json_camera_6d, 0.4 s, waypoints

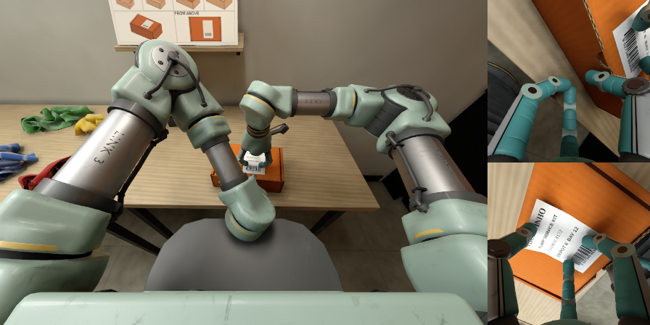R 37 -11 562, 0 50 87, -11 86 -50, 60, tips 0 -56 150, 23 16 148, -27 15 149. L 26 109 541, 6 6 100, 9 -99 5, 15, tips 0 33 144, 6 -2 144, -7 -2 145. Base. Head 0 50. Camera 519, 0 -64 -77
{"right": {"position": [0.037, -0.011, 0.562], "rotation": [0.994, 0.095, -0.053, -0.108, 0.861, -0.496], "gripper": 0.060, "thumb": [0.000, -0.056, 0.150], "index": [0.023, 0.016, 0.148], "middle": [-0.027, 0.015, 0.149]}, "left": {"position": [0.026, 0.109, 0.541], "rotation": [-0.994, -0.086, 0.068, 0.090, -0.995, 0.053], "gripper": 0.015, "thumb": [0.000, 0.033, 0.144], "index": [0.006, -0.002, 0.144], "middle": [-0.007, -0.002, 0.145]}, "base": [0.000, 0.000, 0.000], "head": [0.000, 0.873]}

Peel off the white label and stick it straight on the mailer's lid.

{"right": {"position": [0.036, -0.007, 0.534], "rotation": [0.995, 0.077, -0.064, -0.099, 0.843, -0.529], "gripper": 0.031, "thumb": [0.000, -0.015, 0.142], "index": [0.023, 0.014, 0.147], "middle": [-0.025, 0.019, 0.148]}, "left": {"position": [0.025, 0.111, 0.535], "rotation": [-0.995, -0.080, 0.066, 0.083, -0.995, 0.057], "gripper": 0.039, "thumb": [0.000, 0.075, 0.144], "index": [0.002, -0.002, 0.143], "middle": [-0.002, -0.001, 0.143]}, "base": [0.000, 0.000, 0.000], "head": [-0.003, 0.873]}
